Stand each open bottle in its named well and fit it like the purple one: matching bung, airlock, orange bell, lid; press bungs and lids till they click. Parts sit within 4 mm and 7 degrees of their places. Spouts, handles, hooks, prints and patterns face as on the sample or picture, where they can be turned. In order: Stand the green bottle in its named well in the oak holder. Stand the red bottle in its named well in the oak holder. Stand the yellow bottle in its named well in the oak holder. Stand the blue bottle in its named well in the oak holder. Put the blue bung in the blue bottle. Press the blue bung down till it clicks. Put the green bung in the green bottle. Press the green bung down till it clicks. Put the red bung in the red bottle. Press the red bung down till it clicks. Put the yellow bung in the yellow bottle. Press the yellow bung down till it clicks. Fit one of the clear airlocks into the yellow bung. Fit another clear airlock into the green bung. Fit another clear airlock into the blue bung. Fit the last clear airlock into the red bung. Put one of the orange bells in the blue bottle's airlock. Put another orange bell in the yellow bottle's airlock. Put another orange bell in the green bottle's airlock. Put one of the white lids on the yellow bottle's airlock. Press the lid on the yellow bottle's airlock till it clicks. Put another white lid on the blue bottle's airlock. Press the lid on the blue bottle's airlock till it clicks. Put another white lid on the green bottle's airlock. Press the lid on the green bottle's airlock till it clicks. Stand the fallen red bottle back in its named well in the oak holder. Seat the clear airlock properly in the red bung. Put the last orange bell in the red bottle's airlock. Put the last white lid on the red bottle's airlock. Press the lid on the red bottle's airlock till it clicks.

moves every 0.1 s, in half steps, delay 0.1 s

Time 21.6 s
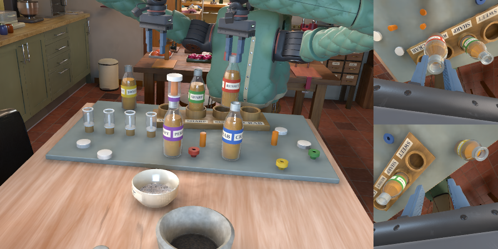C523 R471567567500600500414500551045e393516667 L538564537500600500422500563028e662528521

R409524535500484500500e471558563 L498522572501512502500e478508490
R426528529499486503500e479550549 L501524544e485514491
R447532521499488503500e485540533 L505522523502502499500e490516492
R468534513 L505514508502502499500e491514494
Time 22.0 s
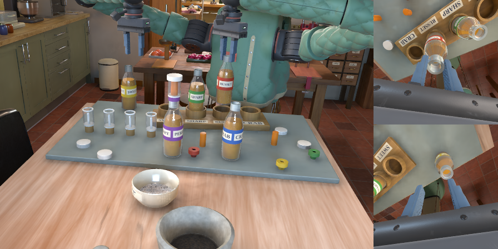C523 R452572575501600500409501541045e387527682 L536569552500600499428500569028e658528520

R487524506
R498512504
L504496502
hold
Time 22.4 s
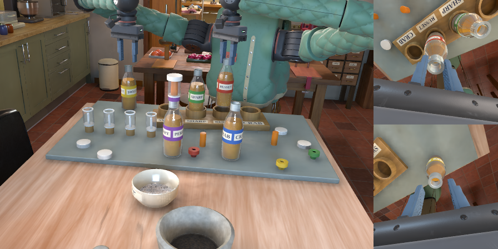C523 R447578576500600500408500538045e385532686 L536571553500600500429500570028e657529520

hold
hold
R503496501
R504496500 L504496500
R506494499 L507496500
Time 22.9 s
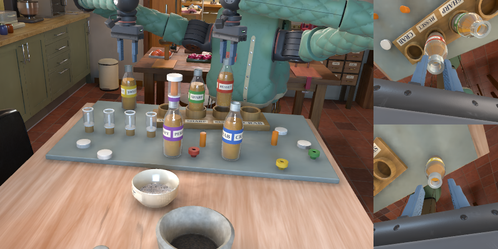C523 R447578576500600500408500538045e385532686 L536571553500600500429500570028e657529520

R507496500 L507496500
R506496501
hold
hold
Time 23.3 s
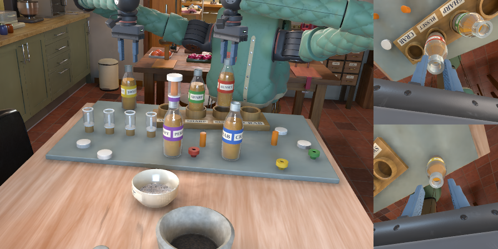C523 R447578576500600500408500538045e385531686 L537571553500600500429500570028e658529520

R501512502500498500500 L501506502
R501528502 L501514502
R503536501 L501522502
R504534502 L503522501
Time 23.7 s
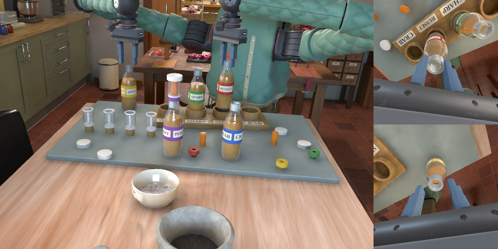C523 R447582576500600500407500537045e385533686 L537573553500600500429500570028e658530519

R504524502 L503524501
R504512502500500500473 L504524502
R504504502 L504520502e495512496
L503514501
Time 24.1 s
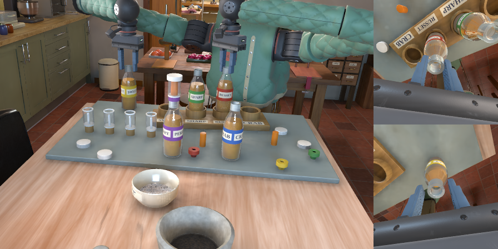C523 R447587576500600500407500537045e384535686 L537579553500600500429500570028e657533518

L503508501
R503496501 L503506501498498501513
L504502502
L504500502500500500500
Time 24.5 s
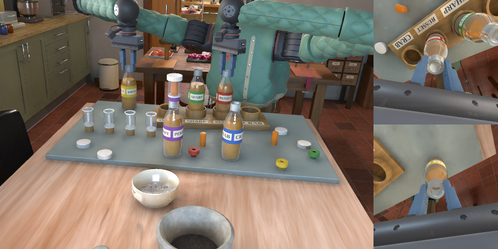C523 R447587576500600500407500537029e384536686 L537581553500600500428500569030e658534518

hold
R503492501 L503494501
R508470497500504500500e507480484 L501472502
R517446494500508500500e511466476 L502448499
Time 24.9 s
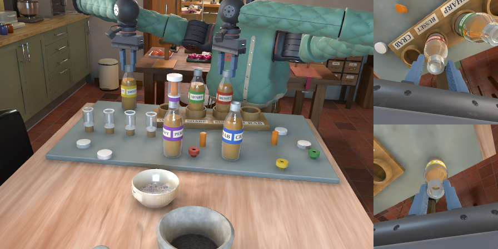C523 R447586576500600500407500538029e384536686 L537581553500600500428500570041e658534518

R538432481501518502500 L503436482498496501500
R559432470499528503500 L506442461500492500500
R574440456498536501500 L505452429500488500500
R577452454500540500500e532442423 L503464406500486500504e507500500
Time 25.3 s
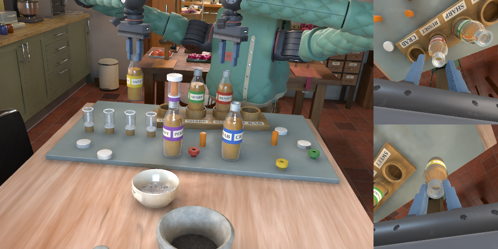C523 R455574571500600500414500551029e387527679 L537569547500600500426500567041e659530520

R577464454500542500500e537440423 L500474394500484500500e504502500
R578468456500542500500e540442421 L502480390498482501500e503508498
R578476459500540500500e540452421 L503490392498482501500e499516494
R578482459500540500500e545454420 L502498390498482501500e493518493
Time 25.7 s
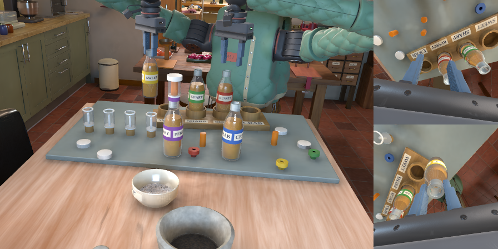C523 R471568562500600501432500574029e394515665 L537565525500600500419500558045e661530520

R575494458498540501500e546460422 L502506390500482500500e488518491
R568506462498536501500e542470427 L504514389500480500500e485520491
R550516474500524500500e528486443 L503522395498482501500e481522488
R529520486500514500500e516498457 L501528400497484499500
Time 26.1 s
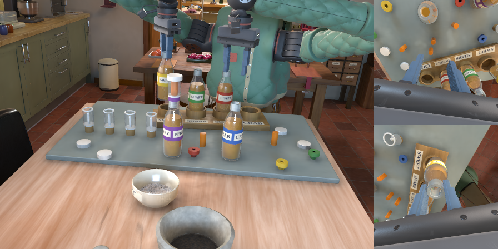C523 R485568553500600500454500589029e403506651 L537567503500600501412500547045e661532520

R511514498e506506475 L499534418497486499500
L499534437498488501500
L500534462
L502530480498496501500
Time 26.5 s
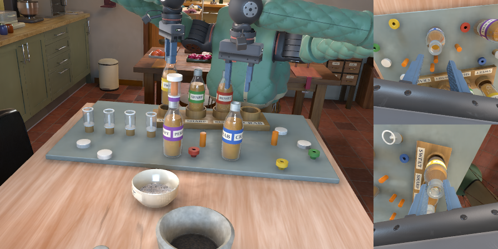C523 R487571552500600500457500590029e405505647 L537574486500600501408500538045e659536518

L501518494
hold
R501496502500502500500 L501498502
hold
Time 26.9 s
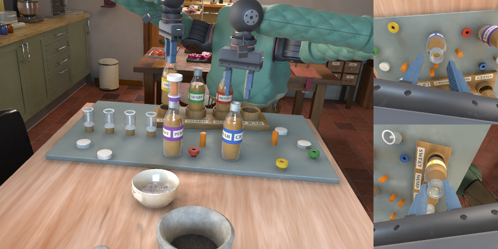C523 R487571552500600500457500590029e405505647 L537578485500600500407500537045e659538517

hold
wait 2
R500496504 L500496504
hold
L499496503
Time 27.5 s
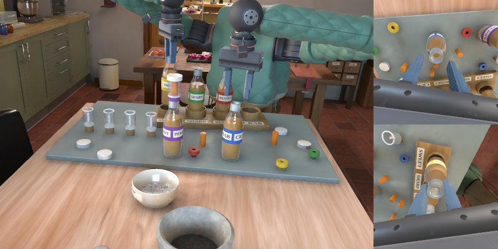C523 R487571552500600500458500591029e405505648 L537578485500600500407500538045e659538517

hold
hold
R501496502
R501500502 L502506503
R500508500 L501520502
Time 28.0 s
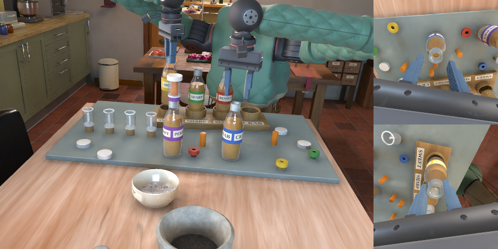C523 R487571552500600500458500591029e405505648 L537578485500600500407500537045e658538517

R500516500 L501532502
R500520500 L501536502
R499524503 L501530502
R500524504 L501518502
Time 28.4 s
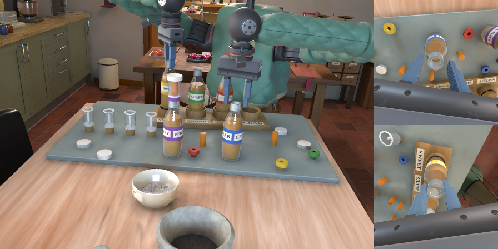C523 R487575552500600500458500591029e404506647 L537585485500600500407500538045e659541517

R502522503e499512484 L502508503500500500473
R502516503e502508485
R502510503e502508485
R501506502e500508486
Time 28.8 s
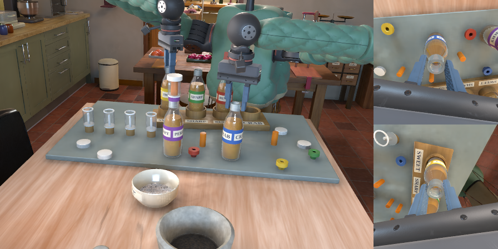C523 R487580552500600500458500591029e404508646 L537587485500600500407500538028e659543516

R501504502500500500512
hold
hold
hold
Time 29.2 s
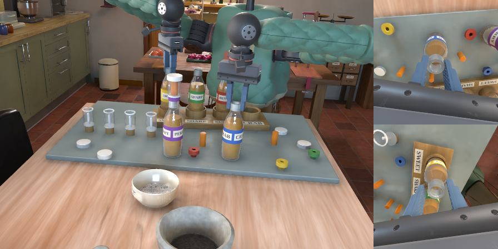C523 R487581552500600500458500591041e403509646 L537587485500600500407500538028e659543516

R501484502 L501484506500502500500
R501460502 L503460512500504500500
R501446494500494500500 L512438530500512500500e499476506
R504446481500482500500 L520426556500520500500
R508462467500472500500e518496461 L529428576498528501500
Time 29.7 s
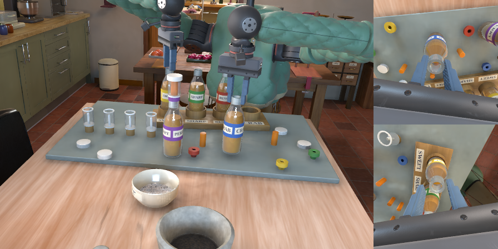C523 R487575551500600500457500590041e404507647 L537581487500600500409500541028e660540517

R508478453500466500500e520502450 L533436590500534500500
R508500445500462500508e518516442 L536450595500536500500
R507518444500460500500e515528437 L536462600500538500500
R506536445498458501500e514534435 L538466603500540500500
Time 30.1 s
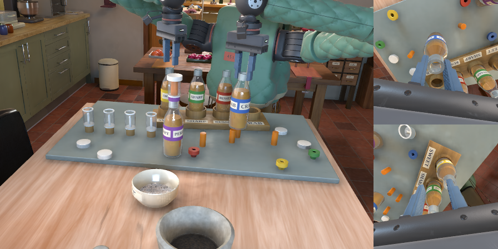C523 R488571543500600500438500578041e407507640 L544569504500600500420500560028e667535521

R507552446498460501500e514538435 L540474605502540499500
R506570449498462501500e513550433 L538482606502540499500
R507588451499462498500e510558433 L538488606500540500500
R506600456499466498500e507564436 L538496606500540500500
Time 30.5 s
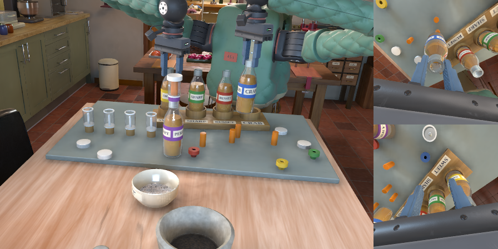C523 R489581531500600500418499558049e410513628 L551564524500600500439500580028e675533524

R504606465500474500500e509560443 L537504604500540500500
R503602475498482501500e507558451 L533512598502536499500
R500586486498488501500e504550462 L527518582502530499500
R500566496e502540473 L519524561500522500500
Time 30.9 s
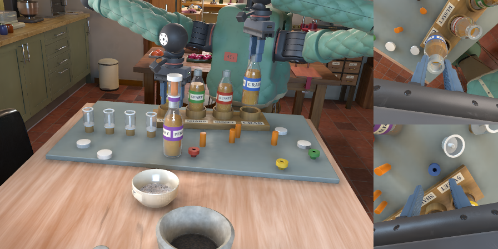C523 R490603523500600501408500540049e411524618 L559565545500600500463500593028e681534526

R500550500e502530480 L511526540500516500500
R499532503499500498500 L507520522
hold
R499500503
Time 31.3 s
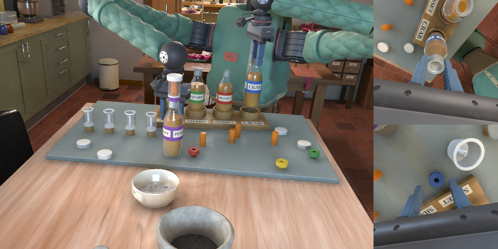C523 R490614522500600500407500538049e410529616 L562570553500600500474500597028e682536526

L498496504
hold
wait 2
R498498504 L498496504
hold
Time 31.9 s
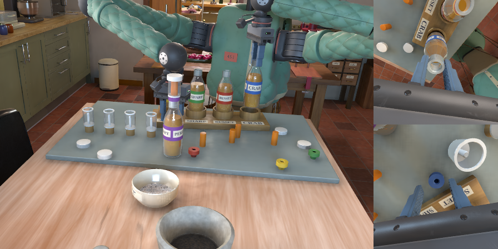C523 R490615522500600500407500538049e410529616 L562571553500600500474500597028e683537526

hold
hold
R499508503 L498504504
R499520503 L498514504
R499528503 L498520504
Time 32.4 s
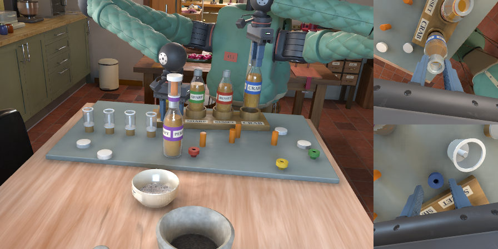C523 R490615522500600500407500538049e410530616 L562572553500600500474500597028e682537526

R499526503 L498522501
R499518503 L499524503
R501510502500500500474 L500522504
L500518504e498512497
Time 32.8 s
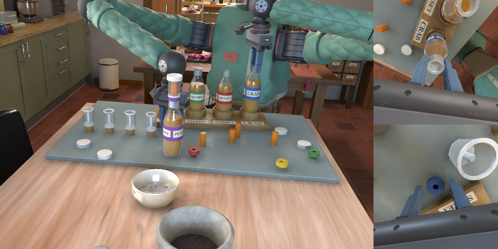C523 R490621522500600500407500538049e410533615 L562577553500600500474500597028e682540525

R499500503 L499514503
L499510503
L499506503500500500513
L499502503
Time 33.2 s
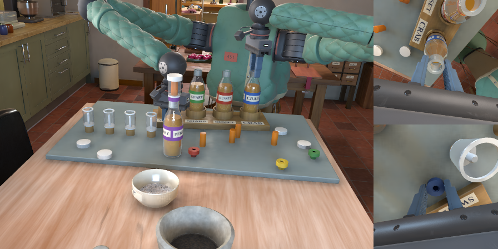C523 R490622522500600500407500538031e410533614 L562581553500600500474500597028e683541525

hold
hold
R501492502 L499492503
R502468503 L499472503
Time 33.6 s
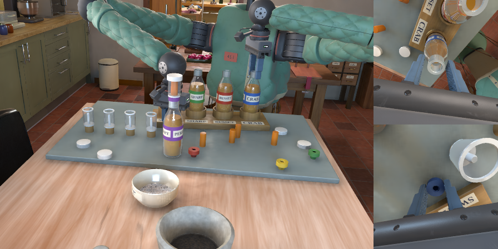C523 R490622522500600500407500538031e410533614 L562582553500600500474500597041e683542525

R509438506e511476498 L500448500
R527412516e516458499 L509438488500498500500
R549404526 L519444469500494500500
R564406531 L533470447500488500500
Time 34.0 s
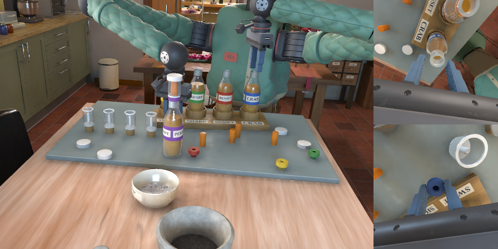C523 R493611523500600500407500538031e411527616 L562574552500600500474500597041e683538526

R575410533 L543496426500484500508e547526518
R581416535e537454484 L550520414500482500500e556534522
R583422538 L552532413497480499500e553538521
R584424540 L553542411497480499500e550542520
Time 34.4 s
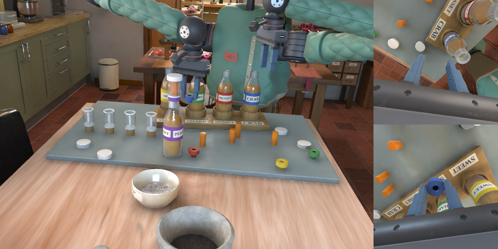C523 R507593529500600500407500538031e416517615 L570572538500600501464499593050e693541530

R586428543500500500500 L549544413499480498500e541540517
R589432544 L549544413500482500500e539540518
R591436544 L549544415500482500500e534536517
R594440545 L552548413497482499500
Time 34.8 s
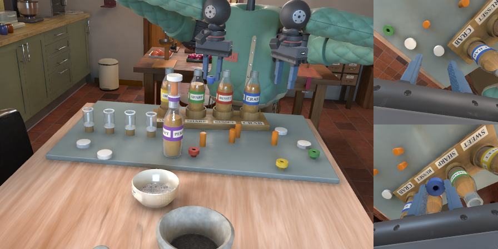C523 R525579537500600500407500538031e425506613 L581581520500600501452499588049e703549535

R595444547 L550550414497480499500
R595454547e561466469 L546552419497482499500
R595464547e565466469 L543556421500482500500
R589480544e562476466 L539562431500486500500
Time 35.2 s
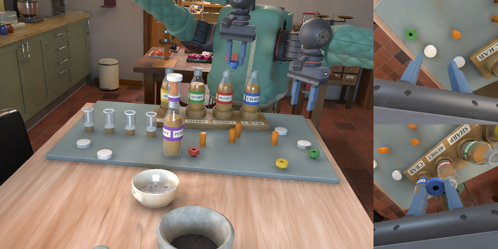C523 R545568546499600500407500538031e436497609 L592592502500600500441500580049e710556539

R575496538e552488466 L534566441498488501500
R552512527e539500468 L523568457497490499500
R529518517 L512564474
R508514509 L505552490499496498500
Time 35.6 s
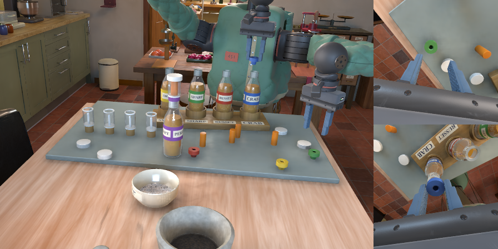C523 R561567553500600500407500538031e447492604 L599606489500600500433499575049e713561541

R501504506 L502536496
L501518502
L499504503
hold
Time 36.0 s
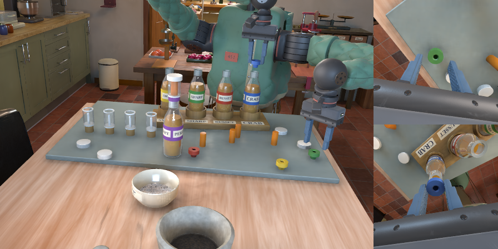C523 R562569554500600500407500538031e448492603 L600615487500600500432500573049e714564541

hold
R497508502
R497518502
R498522504
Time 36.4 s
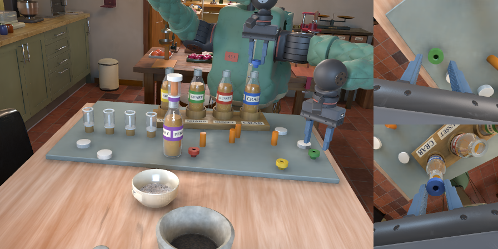C523 R562570554500600500407500538031e448493603 L600615487500600500432500573049e714564541

R499520503
R499522503
R498524504
hold
